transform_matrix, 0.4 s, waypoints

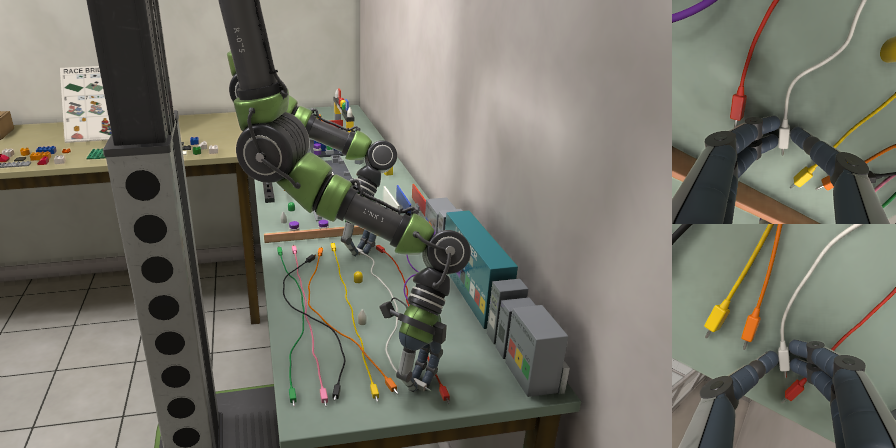R 342 -426 797, 0 0 -100, 75 66 0, 11, tips 0 -15 145, 12 14 146, -12 13 147. L 343 70 797, 0 0 -100, -85 -53 0, 11, tips 0 16 146, 12 -13 147, -12 -13 147. Base. Camera 70 -1211 1508, 15 89 -44, 98 -17 -2
right matrix: -0.656 0.755 -0.002 0.342 0.755 0.656 -0.002 -0.426 0.000 -0.002 -1.000 0.797; gripper: 0.011; thumb: 0.000 -0.015 0.145; index: 0.012 0.014 0.146; middle: -0.012 0.013 0.147
left matrix: 0.529 -0.849 -0.002 0.343 -0.849 -0.529 -0.003 0.070 0.002 0.003 -1.000 0.797; gripper: 0.011; thumb: 0.000 0.016 0.146; index: 0.012 -0.013 0.147; middle: -0.012 -0.013 0.147
base: 0.000 0.000 0.000

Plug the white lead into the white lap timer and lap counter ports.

right matrix: -0.655 0.755 0.000 0.342 0.755 0.655 -0.005 -0.426 -0.004 -0.004 -1.000 0.795; gripper: 0.000; thumb: 0.000 -0.010 0.144; index: 0.012 0.010 0.147; middle: -0.012 0.009 0.147
left matrix: 0.519 -0.855 0.003 0.343 -0.855 -0.519 0.002 0.071 0.000 -0.004 -1.000 0.795; gripper: 0.000; thumb: 0.000 0.013 0.146; index: 0.012 -0.006 0.147; middle: -0.012 -0.009 0.146
